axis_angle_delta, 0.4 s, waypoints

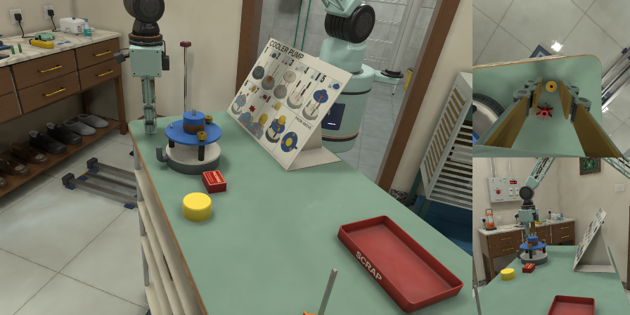R 683 -483 37, 0 0 -100, -86 -50 0, 37. Camera 1507 66 499, -82 -26 -50, -35 93 8

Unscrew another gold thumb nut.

position: 0.3 2.9 6.8; rotation: -0.42 -0.90 -0.12 0.3; gripper: 3.3
